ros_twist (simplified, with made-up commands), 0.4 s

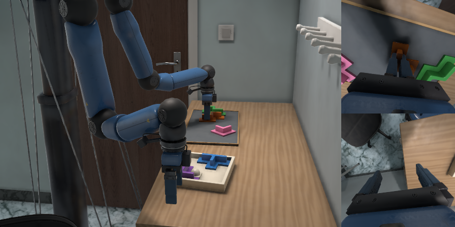R 399 -446 135, 0 0 -100, 0 100 0, 94. L 418 501 32, 0 0 -100, -5 100 0, 12. Base. Camera 560 -1437 682, -16 94 -31, 99 16 -2

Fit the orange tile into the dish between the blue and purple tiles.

right_twist: {linear: {x: 0.000, y: 0.000, z: 0.000}, angular: {x: 0.00, y: 0.00, z: 0.00}}
right_gripper: {position: 0.094}
left_twist: {linear: {x: -0.002, y: -0.001, z: 0.053}, angular: {x: 0.00, y: 0.00, z: 0.00}}
left_gripper: {position: 0.000}
cmd_vel: {linear: {x: 0.000, y: 0.000}, angular: {z: 0.000}}
